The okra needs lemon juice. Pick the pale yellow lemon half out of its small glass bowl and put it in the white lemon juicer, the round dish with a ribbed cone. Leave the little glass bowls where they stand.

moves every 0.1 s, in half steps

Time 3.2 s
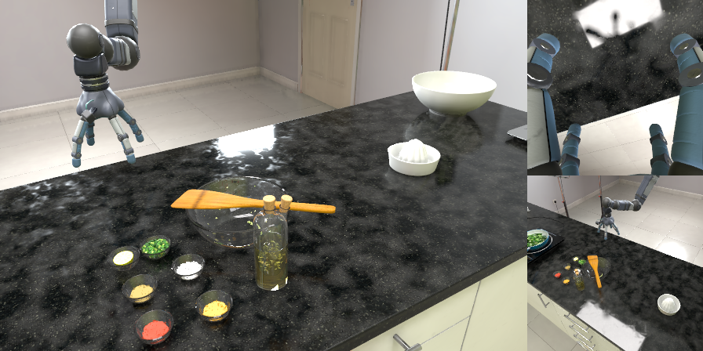C529 R406605483500600499424501564150t500414647i586500647m500586647r414500647e403564547

Rt500501500i503500499m500499500r497500499
Ri513500494m500496501r487500494
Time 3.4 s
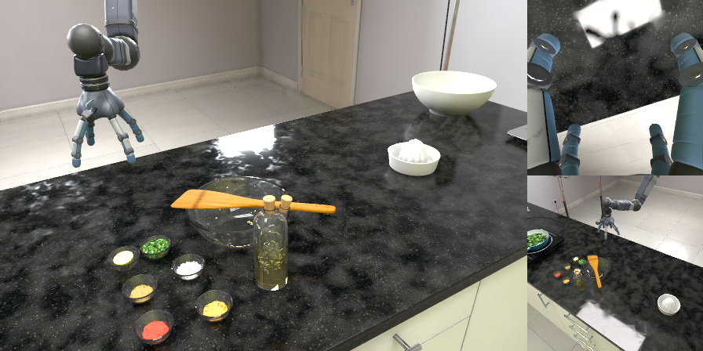C529 R406605483500600499424501564150t500415647i587500646m500585647r413500646e403564547

Rt500522506i514500493m500485504r486500493
Rt500523506i514500492m500485504r486500492
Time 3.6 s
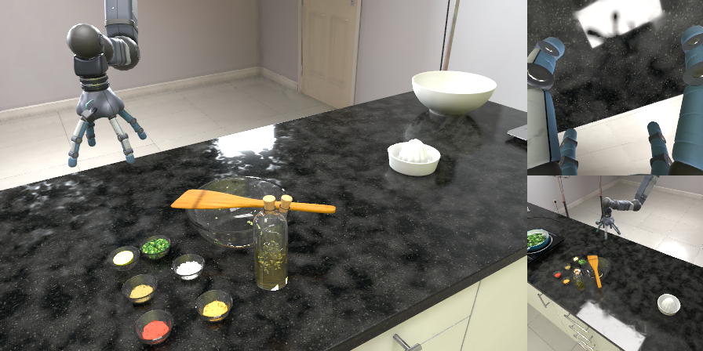C529 R406605483500600499424501564137t500425650i597500642m500578649r403500642e403564547

Rt500523506i511500493m500485504r489500493
Rt500524502i511500492m500485502r489500492
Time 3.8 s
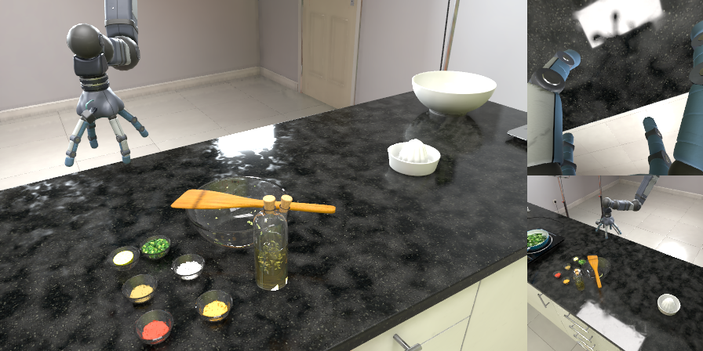C529 R406605483500600499424501565115t500439653i603500638m500569651r397500638e403564547

Rt500524501i510500492m500485502r490500492
Rt500524500i510500492m500485501r490500492
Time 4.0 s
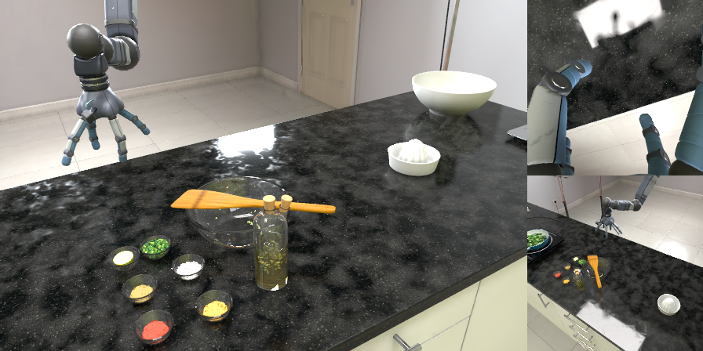C529 R406605483500600499424501565089t500455654i609500633m500560652r391500633e403564547

Rt500523498i508500494m500485501r492500494
Rt500521496i505500496m500485500r495500496
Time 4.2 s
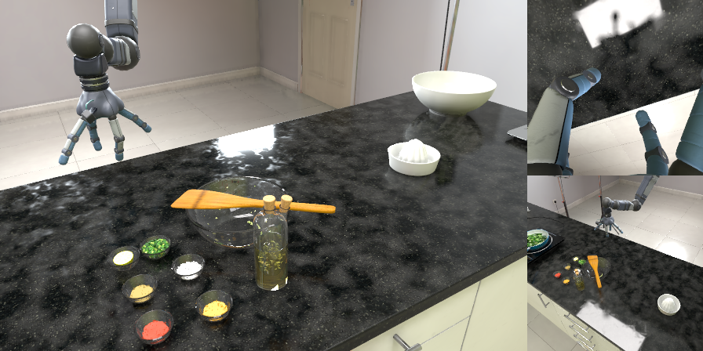C529 R406605483500600499424501565067t500469653i615500629m500552653r385500629e403564547

Rt500516495m500485499
Rt500512494m500485498
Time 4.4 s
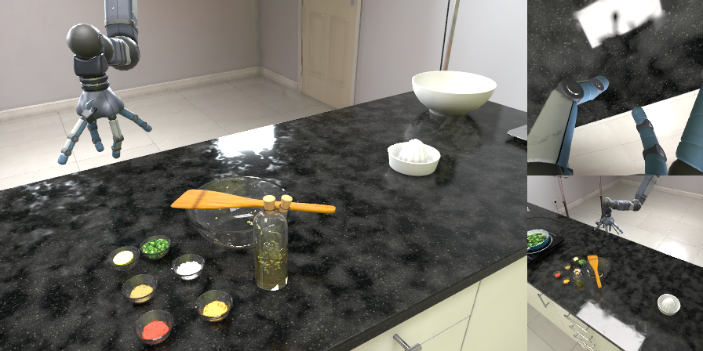C529 R406605483500600499424501565048t500479650i615500628m500543652r385500628e403564547

Rm500485497
Rm500486497
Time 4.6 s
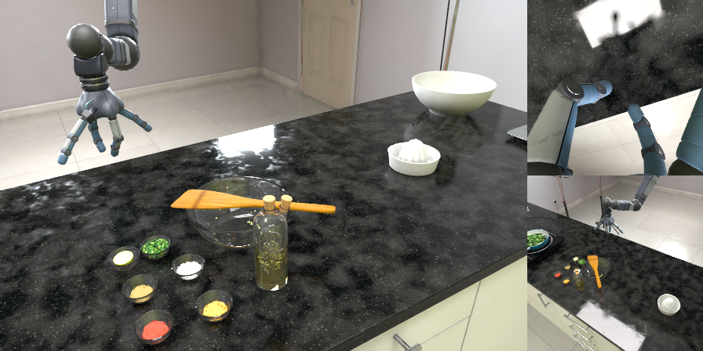C529 R406605483500600499424501565034t500484647i615500628m500534650r385500628e403564547

Rm500488498 B503497500
Rm500489498 B512489500
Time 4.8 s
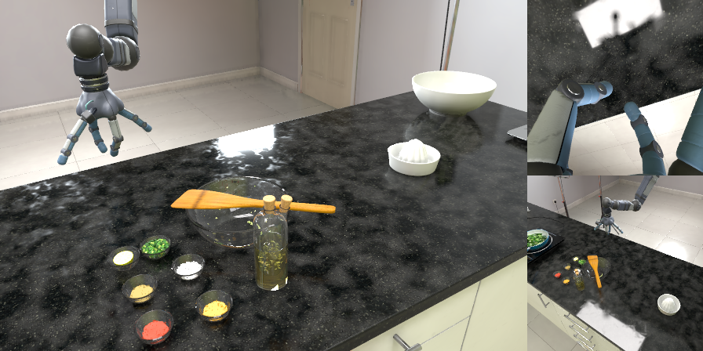C529 R405606482500600499424501565027t500484646i615500628m500527649r385500628e403564547

Rm500490498 B524478500
Rm500490498 B534469500
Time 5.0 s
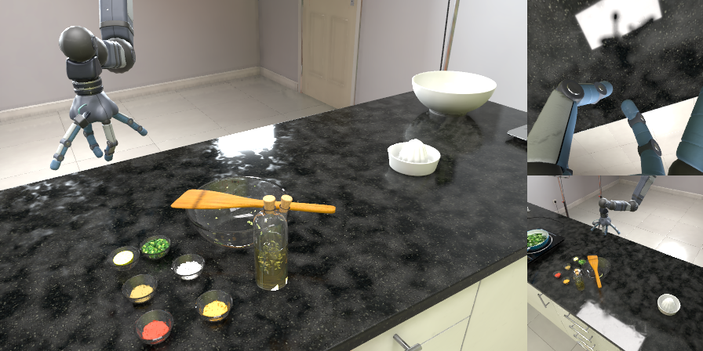C529 R403606474500600499424501564021t500484646i615500628m500521648r385500628e402564541

B540464500
B541463500
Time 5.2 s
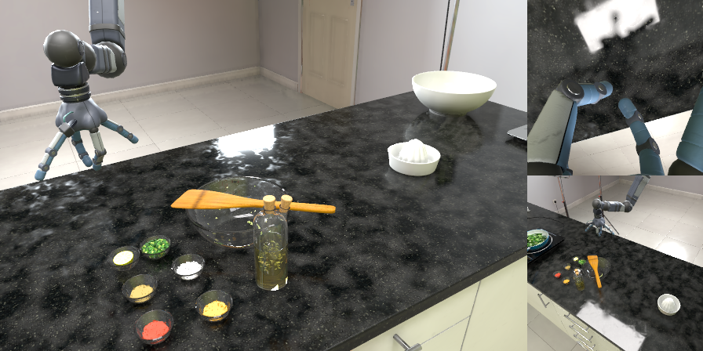C529 R400605462500600499424501565016t500484646i615500628m500517647r385500628e399564530

B538465500
B531471500
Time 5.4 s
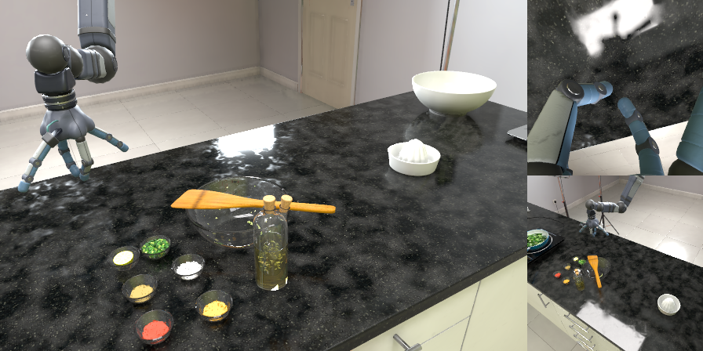C529 R398605451500600499424501565015t500484646i615500628m500516647r385500628e396564518

B521481500
B509492500
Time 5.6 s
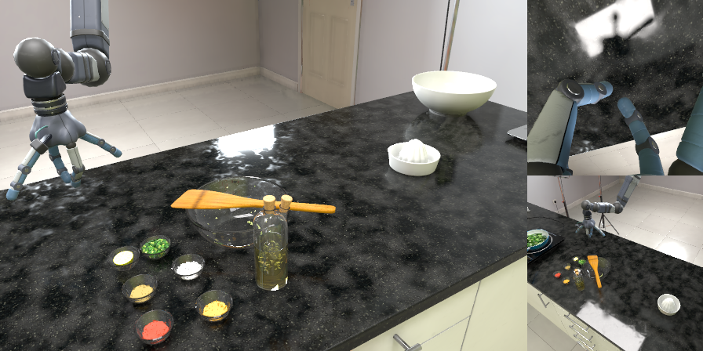C529 R396605446500600499424501565015t500484646i615500628m500516647r385500628e394564511

hold
hold
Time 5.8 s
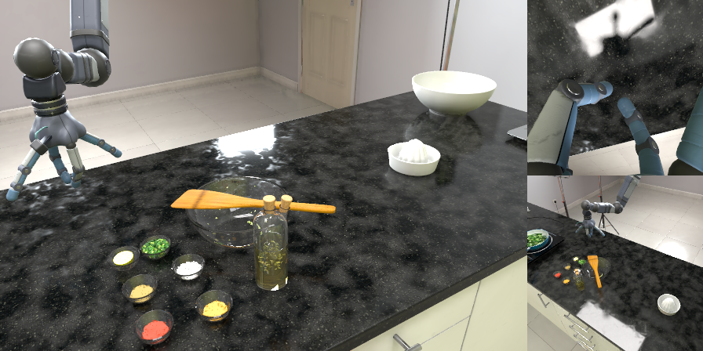C529 R396606447500600499424501565015t500484646i615500628m500516647r385500628e394563511

hold
hold
hold
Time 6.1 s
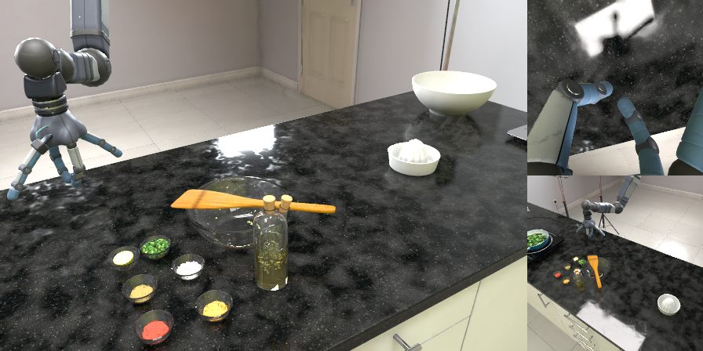C529 R397605447500600499424501565015t500484646i615500628m500516647r385500628e394564511

R502486487484494501500
R506470475467486501500
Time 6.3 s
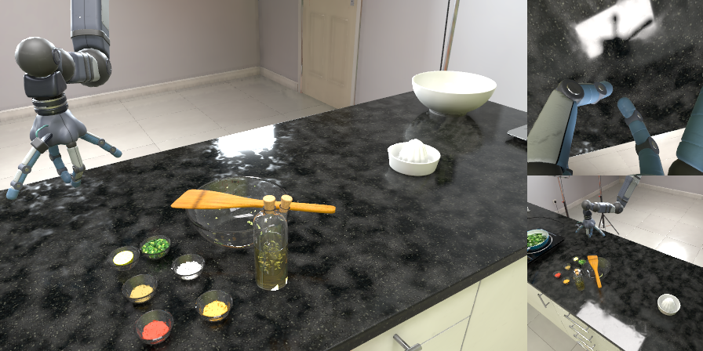C529 R397604445500600494423504563015t500484646i615500628m500516647r385500628e394564512

R515456466454474502500
R526446457448462504500
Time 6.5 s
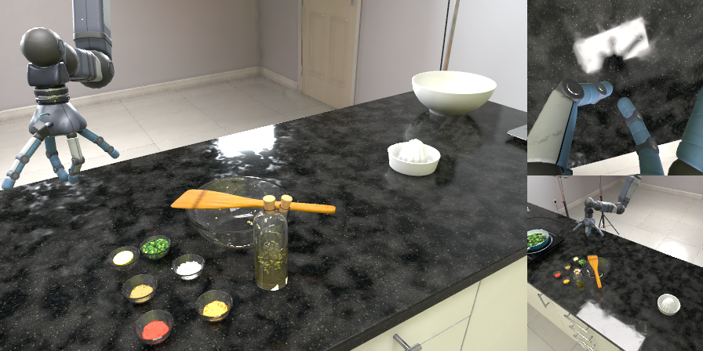C529 R398600441501598478417513555015t500484646i615500628m500516647r385500628e395566516

R544440453449450510500
R562440451451442517500
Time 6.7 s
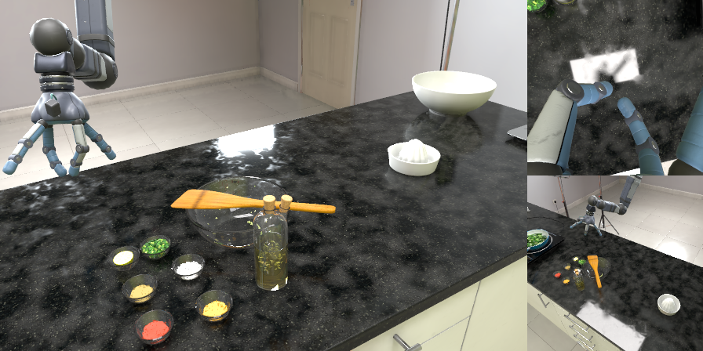C529 R403593436503591460408519535015t500484646i615500628m500516647r385500628e396568519

R580450451458436521500
R592464455465432524500
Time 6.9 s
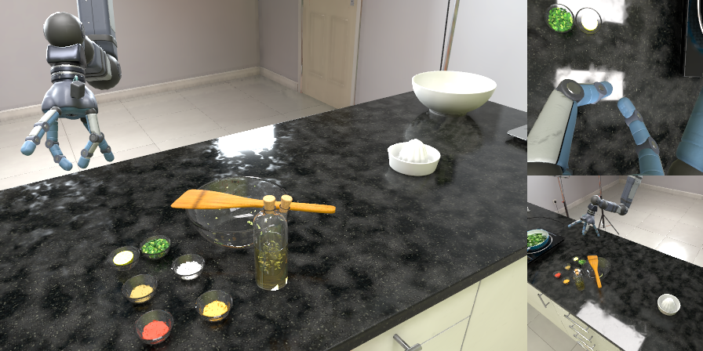C529 R411587430507584446402514509015t500484646i615500628m500516647r385500628e398568520

R600474457472432529500
R608484460473434530500
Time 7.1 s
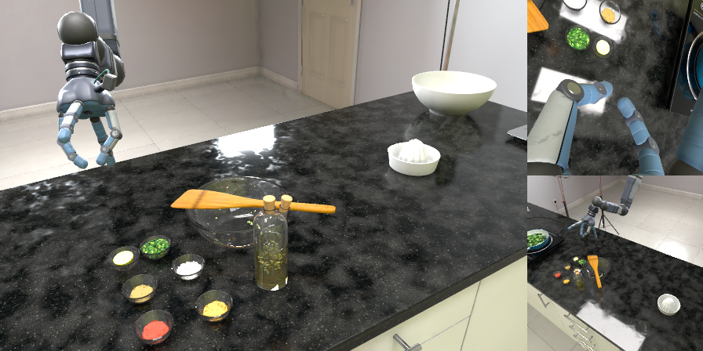C529 R422584425513579440402503483015t500484646i615500628m500516647r385500628e401567519

R609488458476438530500
R608490457478444526500
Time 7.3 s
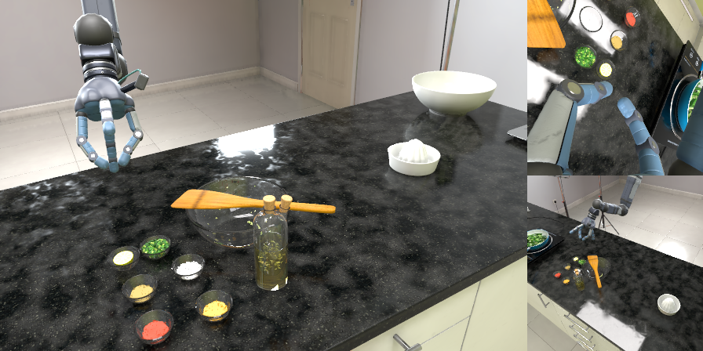C529 R433582420519575437409490460015t500484646i615500628m500516647r385500628e404566516

R596490453483458520500
R577494455488470516500
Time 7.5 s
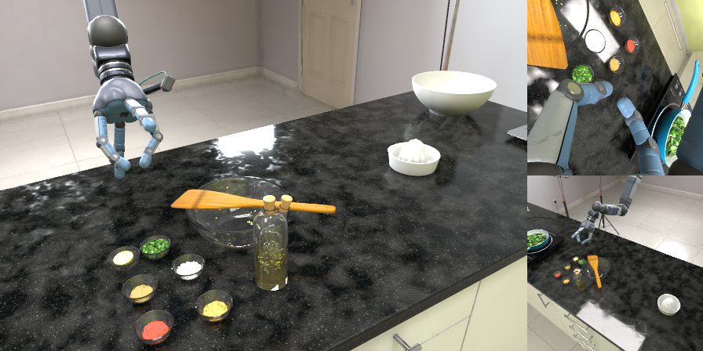C529 R444581415524573436418480447015t500484646i615500628m500516647r385500628e408563512

R550496457493482510500
R527496465498492503500
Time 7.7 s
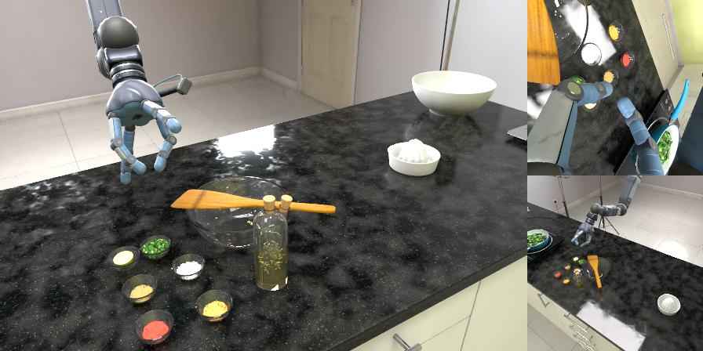C529 R450580410525572435423474441015t500484646i615500628m500516647r385500628e411560509

R511498481
hold
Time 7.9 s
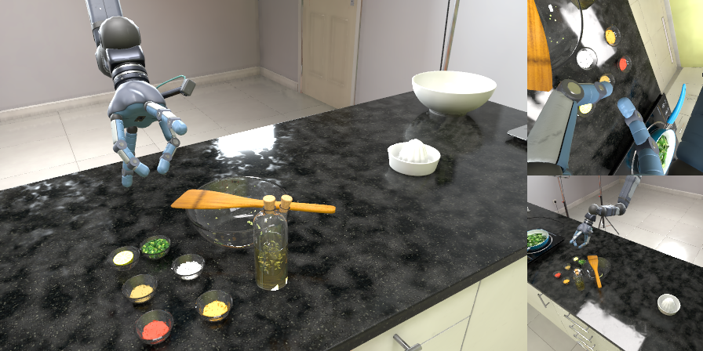C529 R452580407526572436424474441015t500484646i615500628m500516647r385500628e412558506

R499502502500500500500
hold
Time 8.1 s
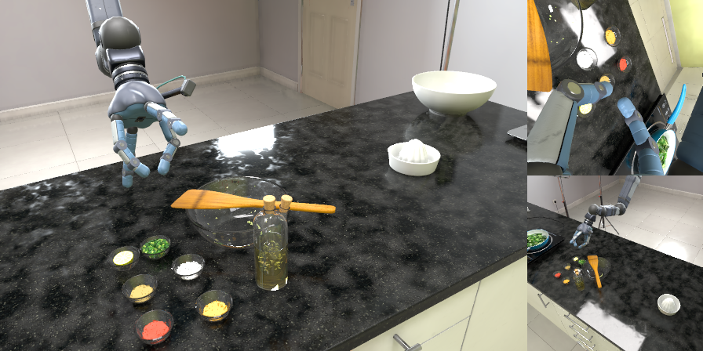C529 R452580408526572436424474440015t500484646i615500628m500516647r385500628e412558506

hold
R500502500
R500510500e502510501
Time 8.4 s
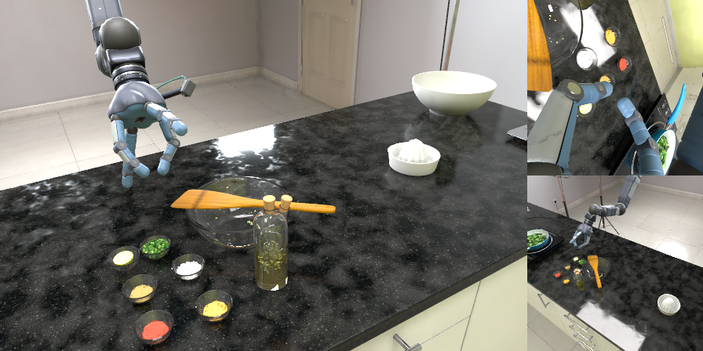C529 R452581408526572436424474441015t500484646i615500628m500516647r385500628e412558506

R500526500e502528501
R500542503e502542501
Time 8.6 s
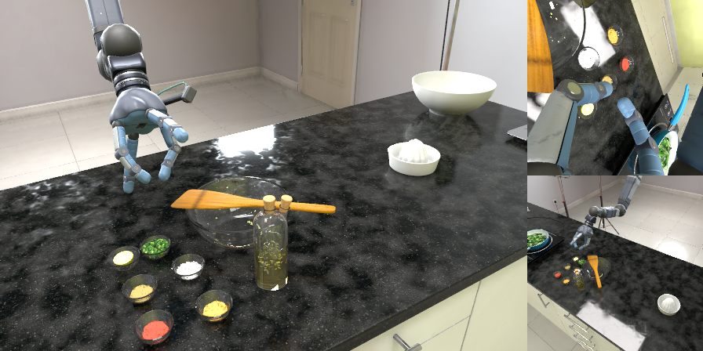C529 R452584408526572436424474441015t500484646i615500628m500516647r385500628e412560507

R500546500e500546503
R500542500e502544501
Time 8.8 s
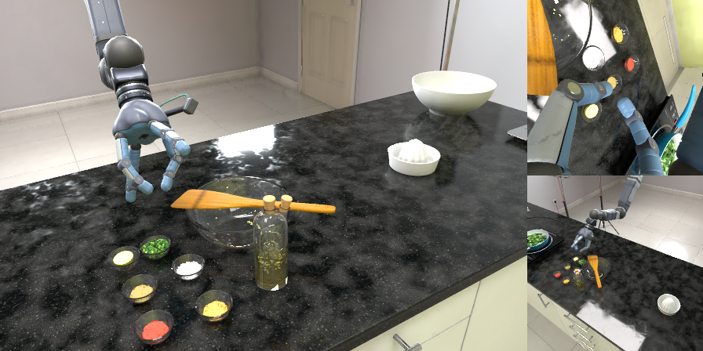C529 R452590408526572436424474441015t500484646i615500628m500516647r385500628e412566507

R500532500e501536498
R500518500e500520500
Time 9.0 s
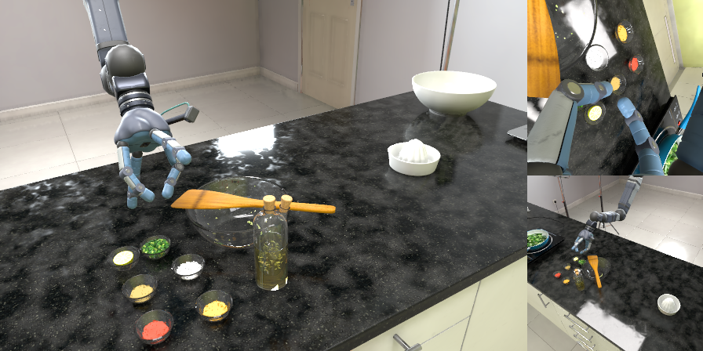C529 R452593408526572436424474440015t500484646i615500628m500516647r385500628e412570507

hold
hold
R500500500
